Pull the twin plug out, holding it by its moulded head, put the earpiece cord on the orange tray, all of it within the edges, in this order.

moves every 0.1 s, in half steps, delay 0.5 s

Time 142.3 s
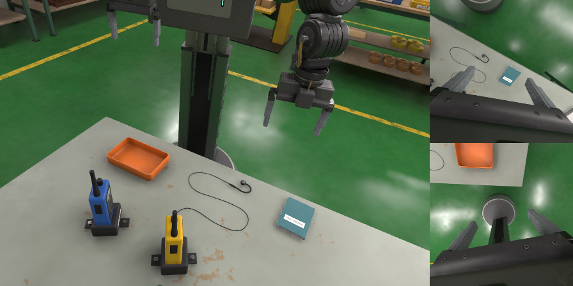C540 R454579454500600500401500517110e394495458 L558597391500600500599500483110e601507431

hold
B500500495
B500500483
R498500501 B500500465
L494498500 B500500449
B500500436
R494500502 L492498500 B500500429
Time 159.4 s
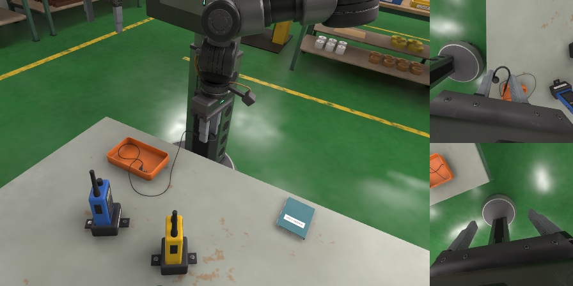C540 R426579477500600500415500552110e372495504 L508612399500600500445500417035e567523398

L414402581e418414543
L397400563e411426547
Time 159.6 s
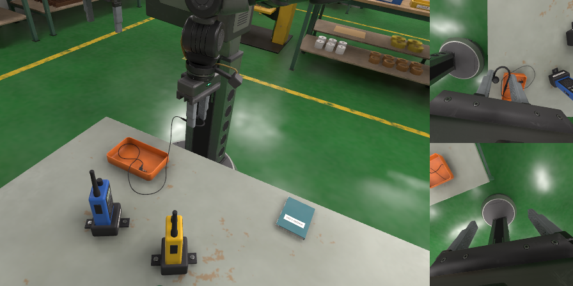C540 R425579477500600500415500552110e372495504 L500605404500600499444499417035e558515399

L382406522e407440548
L377416484501502502500e407450548
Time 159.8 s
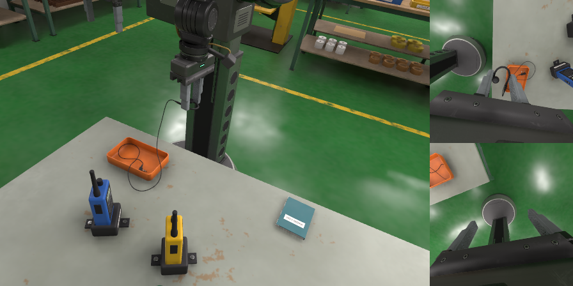C540 R426579477500600500415500552110e372495504 L496597411500600499444499417035e554508400

L387432458501502502500e417452552
L409448454e430462548
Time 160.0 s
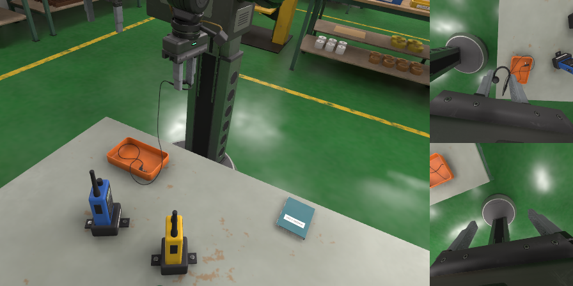C540 R426579477500600500415500552110e372495504 L490588420500600500443500418035e547499404

L445470467
hold
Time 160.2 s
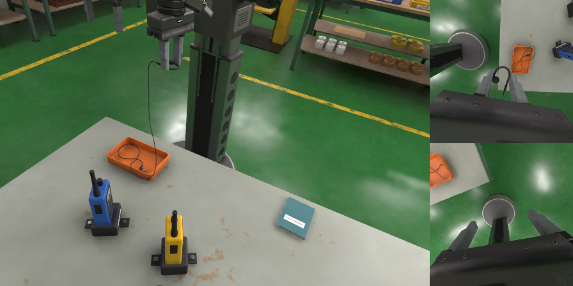C540 R426579478500600500415500552110e372495504 L480578425500600500442500418034e539491408

hold
hold
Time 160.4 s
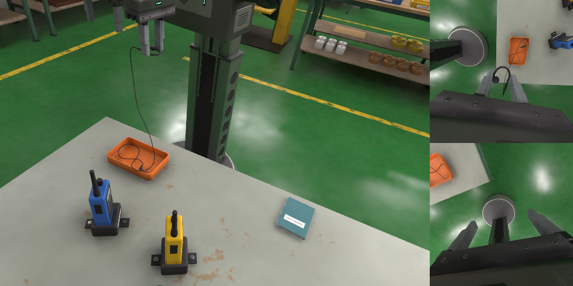C540 R426579477500600500415500552110e372495504 L466569422500600500442501419035e526484415

hold
L498500501
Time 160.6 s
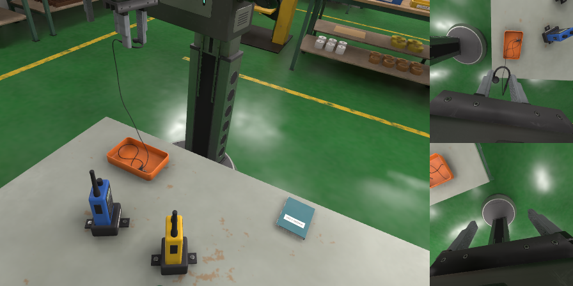C540 R425579477500600500415500552110e372495504 L459566418500600500441501419035e521482419

hold
hold
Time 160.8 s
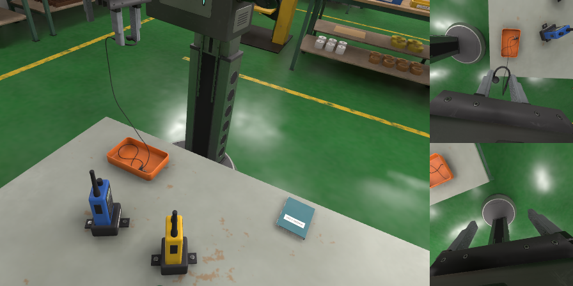C540 R425579478500600500415500552110e372495504 L459565418500600500442500419035e521482419

L502500499
hold
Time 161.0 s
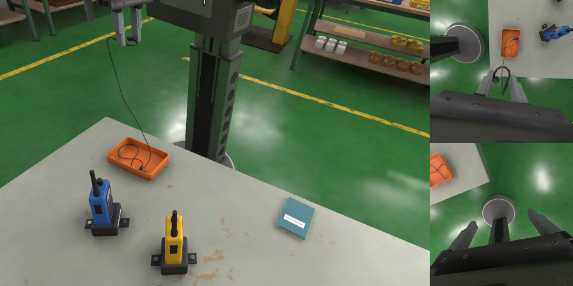C540 R426579477500600500415500552110e372495504 L459565418500600500442500419035e521482419

hold
hold
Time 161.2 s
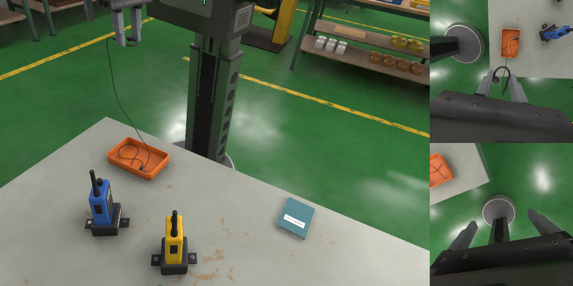C540 R426579477500600500415500552110e372495504 L459565418500600500441500419035e521482419

hold
L475506469
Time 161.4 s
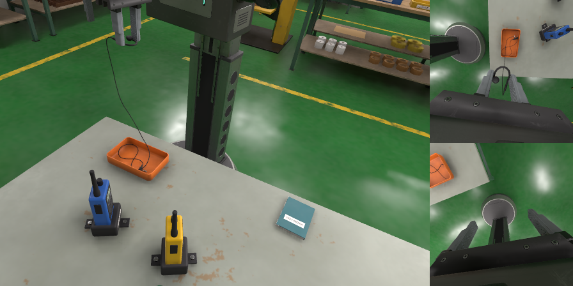C540 R426579477500600500415500552110e372495504 L459565418500600500441500419035e521482419

L448516438
L422532405
